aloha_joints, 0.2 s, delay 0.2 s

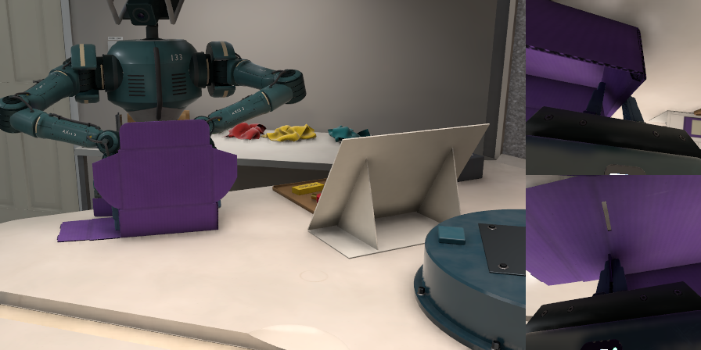R joints 73 36 -92 94 59 -70 63, 530 -151 17, 32 1 -95, -1 100 1, 2. L joints 85 28 -108 105 47 -69 89, 511 84 46, 52 0 -85, 2 100 2, 29. Torso joints 433. Base. Camera 2005 -180 542, -93 25 -27, 26 96 -1
[1.491, 0.492, -1.883, 1.831, 0.829, -1.203, 1.547, 0.26, 1.279, 0.635, -1.600, 1.648, 1.032, -1.228, 1.103, 0.02, 0.433, 0.000, 0.000, 0.000]

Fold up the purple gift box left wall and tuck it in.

[1.427, 0.454, -1.914, 1.769, 0.756, -1.198, 1.577, 0.24, 1.265, 0.633, -1.605, 1.629, 1.038, -1.209, 1.087, 0.00, 0.432, 0.000, 0.000, 0.000]
